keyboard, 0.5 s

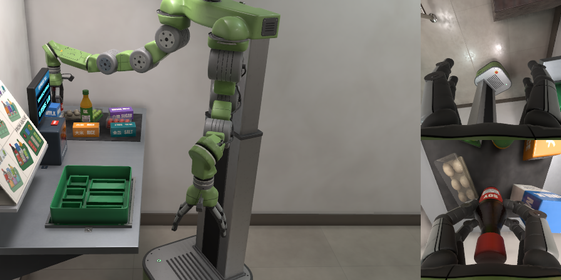R -676 850 2049, 0 100 0, 10 0 -99, 38, tips 19 -27 145, 18 28 146, -18 26 146, -18 -26 145. L 34 841 1127, 0 100 0, -99 0 12, 126, tips 18 74 147, 18 -74 147, -18 -74 147, -18 74 147. Base. Camera 968, 3 44 90, 100 -8 0

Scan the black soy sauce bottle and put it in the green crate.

R> d52 r54 s26 q2 x15
